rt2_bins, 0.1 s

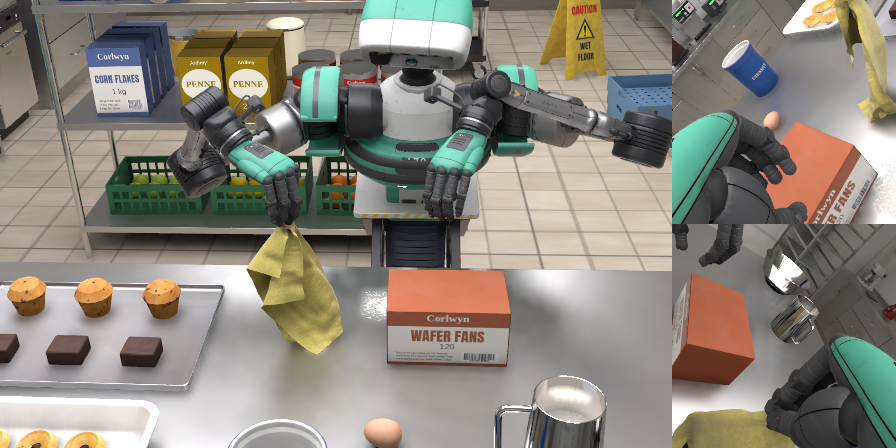R 527 -213 239, 12 21 -97, 46 85 24, 0, tips 15 41 125, 22 49 125, 4 51 126, -13 47 121, -28 49 109. L 455 41 215, 11 -8 -99, -85 50 -14, 24, tips 15 -27 124, 21 -66 125, 4 -67 125, -13 -67 122, -28 -69 109. Camera 1702 -12 872, -87 -9 -48, -8 100 -4

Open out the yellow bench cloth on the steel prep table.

0 128 122 141 132 126 129 255 128 128 128 128 128 128 128 128 128 128 128 128 128 128 128 128 128 128 128 128 128 190 128 128 128 128 128 128 128 128 128 128 128 128 128 128 128
